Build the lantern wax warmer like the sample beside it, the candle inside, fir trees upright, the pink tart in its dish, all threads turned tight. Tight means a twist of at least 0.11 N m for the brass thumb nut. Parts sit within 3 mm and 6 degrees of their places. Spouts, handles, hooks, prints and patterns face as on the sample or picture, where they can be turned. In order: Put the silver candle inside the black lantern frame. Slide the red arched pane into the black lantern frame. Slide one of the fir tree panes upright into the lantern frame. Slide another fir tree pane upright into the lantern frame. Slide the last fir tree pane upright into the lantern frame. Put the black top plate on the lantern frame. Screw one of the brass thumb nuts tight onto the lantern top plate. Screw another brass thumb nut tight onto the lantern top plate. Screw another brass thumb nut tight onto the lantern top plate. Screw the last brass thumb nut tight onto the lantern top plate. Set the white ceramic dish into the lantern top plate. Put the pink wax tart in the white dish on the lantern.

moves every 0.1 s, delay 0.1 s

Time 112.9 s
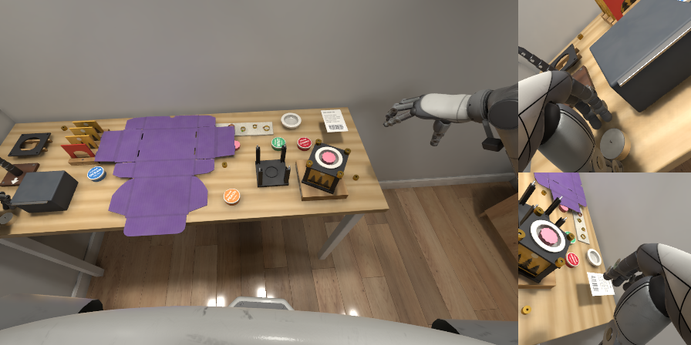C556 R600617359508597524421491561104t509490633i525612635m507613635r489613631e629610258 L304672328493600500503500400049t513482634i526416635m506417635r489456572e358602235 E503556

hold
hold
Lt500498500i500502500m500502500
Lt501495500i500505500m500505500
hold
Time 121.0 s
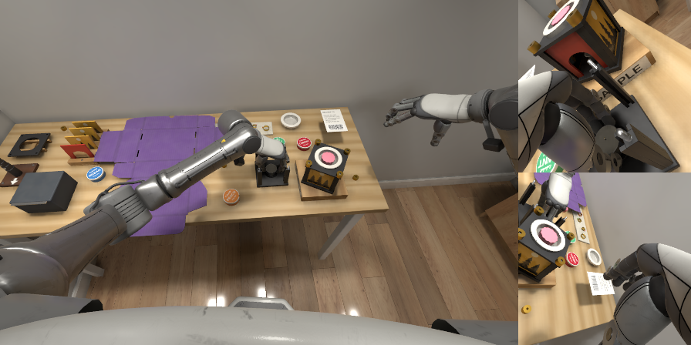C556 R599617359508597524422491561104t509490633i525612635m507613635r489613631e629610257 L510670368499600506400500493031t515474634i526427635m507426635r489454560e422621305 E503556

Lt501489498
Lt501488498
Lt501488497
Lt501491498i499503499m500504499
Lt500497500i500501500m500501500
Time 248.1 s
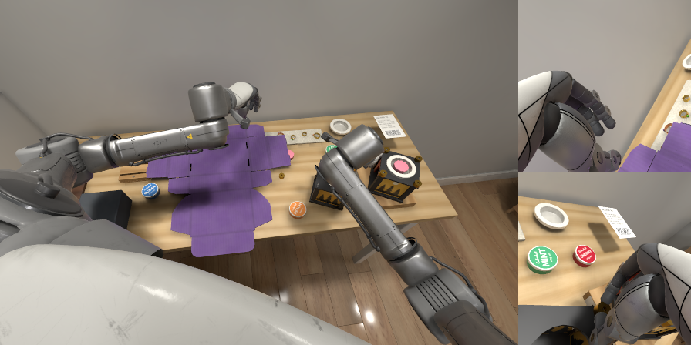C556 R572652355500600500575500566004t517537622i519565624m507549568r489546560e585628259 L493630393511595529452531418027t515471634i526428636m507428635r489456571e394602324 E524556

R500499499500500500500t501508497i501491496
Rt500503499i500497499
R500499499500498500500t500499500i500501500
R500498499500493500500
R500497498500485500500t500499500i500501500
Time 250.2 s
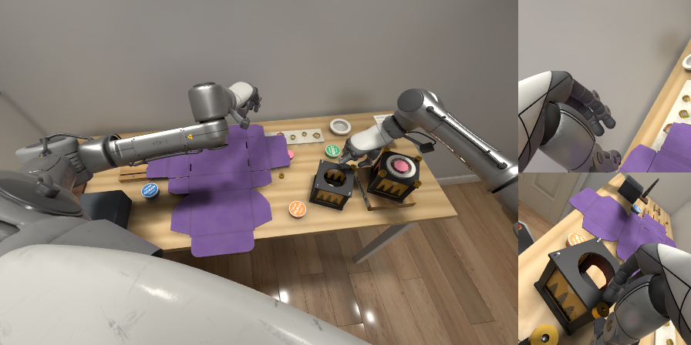C556 R572651355500600501402500483012t516531622i518571623m507547580r489544571e615588279 L493630393511595529452531418027t515471634i526428636m507428635r489456571e394602324 E524556

R500501498499483500500
hold
hold
hold
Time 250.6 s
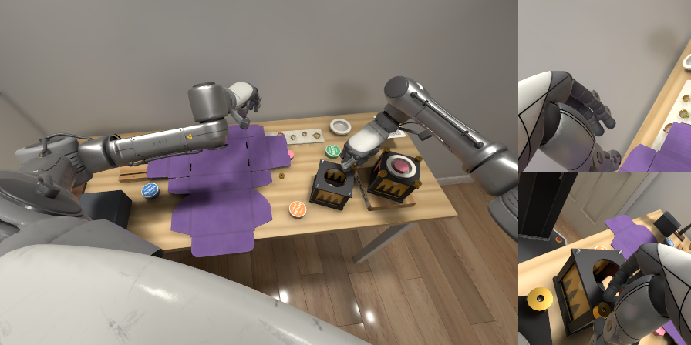C556 R572652355500600500410500456012t516531622i518571623m507547580r489544571e608585286 L493630393511595529452531418027t515471634i526428636m507428635r489456571e394602324 E524556

Rt500501500i500499500
R500500499500500499500t500504500i500496500
hold
R500499498500501500500t501504500i501495500
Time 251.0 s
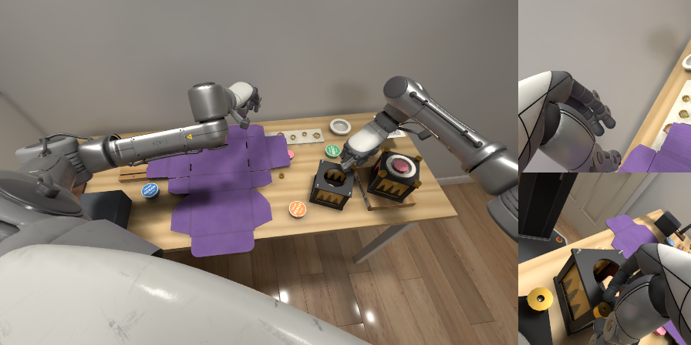C556 R572652355500600500410500456011t517532622i518570623m507547580r489544571e608585286 L493630393511595529452531418027t515471634i526428636m507428635r489456571e394602324 E524556

R501499498t501504500i501495500
R501499498500502500500t500501500i500495500
R500499498500504500500t500501500i500498499
R501499498501507500500t501505498i501495497m500500499r500500499
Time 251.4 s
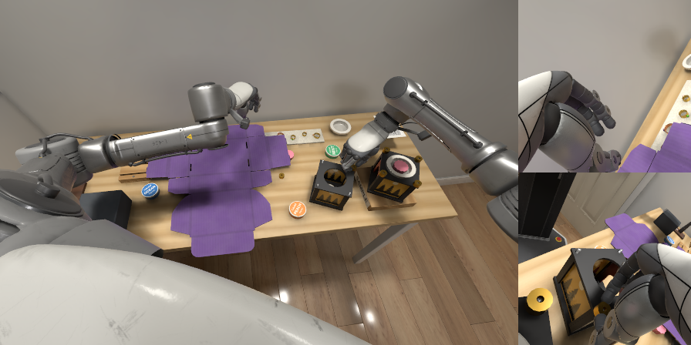C556 R572652355500600500409500458006t517535622i519566624m507547580r489544571e608585286 L493630393511595529452531418027t515471634i526428636m507428635r489456571e394602324 E524556

R501499499501514500500t501510496i502491495m500500496r500500497
R501499499500524500500t501512496i502490495
R501499498500537500500t501511497i502489496m500500497r500500497
R502499498501547500500t500510497i501490496m500500497r500500497e530513461
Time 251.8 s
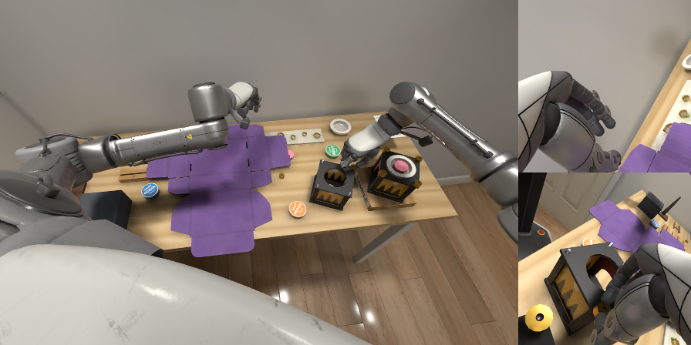C556 R572652355501600499401501486003t517537621i519565623m507547576r489544568e616590276 L493630393511595529452531418027t515471634i526428636m507428635r489456571e394602324 E524556

R502499498501551500500t500510497m500500497r500500497
R501500498501553501500t500509497i501489495m500500497r500500497
R501500498502553501500t500509497m500500497r500501497e508527462
R500500498502552500500t500509497m500500497r500501497
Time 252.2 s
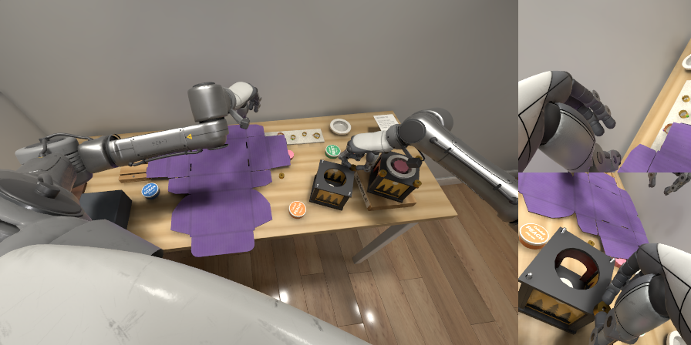C556 R572652355501600498414502551003t518537621i518565623m507547573r489544565e624594264 L493630393511595529452531418027t515471634i526428636m507428635r489456571e394602324 E524556

R500500498502552500500t500509497m500500497r500501497
R500500498502553500500t500509497m500501497r500501498e468548483
R500500499501553500500t500509497r500501498
R500500499501553499500t500509497m500501499r500501499
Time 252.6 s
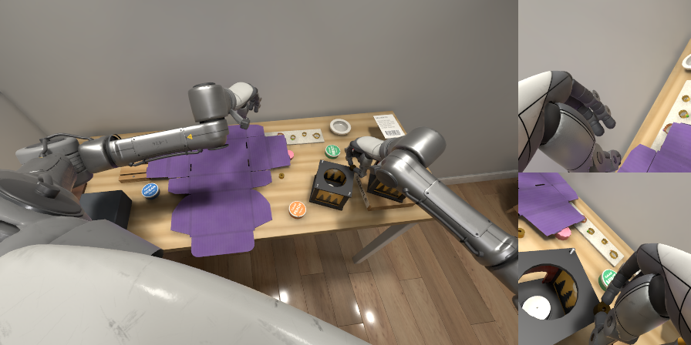C556 R572652355500600499476501597003t518537621i518565623m507547569r489545561e617611252 L493630393511595529452531418027t515471634i526428636m507428635r489456571e394602324 E524556

R499500499501553498500t500509497m500501499
R499500498500551498500t500510497
R499500498500543499500t500510497
R499499498500532498500t500510497e467505518
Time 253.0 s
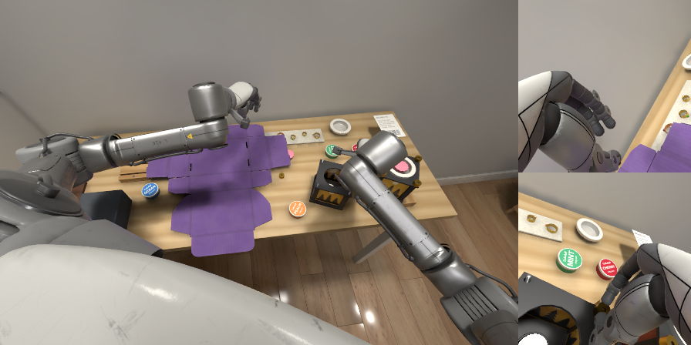C556 R572652355499600500552500585004t517536622i519565623m507548568r489546560e596625256 L493630393511595529452531418027t515471634i526428636m507428635r489456571e394602324 E524556

R500499498500518498500t500510497
Rt500510497
Rt500510497
Rt500510497
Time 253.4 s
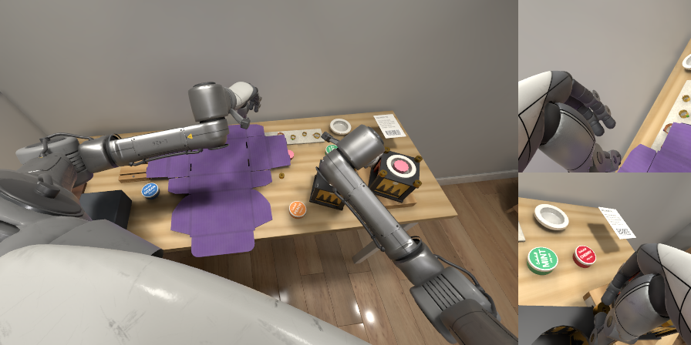C556 R572652355500600501575499566004t517537622i519565623m507549567r489546560e587627260 L493630393511595529452531418027t515471634i526428636m507428635r489456571e394602324 E524556

Rt500510497
Rt500510497
Rt500510497
Rt500510497
Rt500510497
Rt500510497
Rt500510497
Rt500510497
Rt500505499i501495498
Rt500499500i500499500
R501499498500496500500i500501500
R501498498500489500500
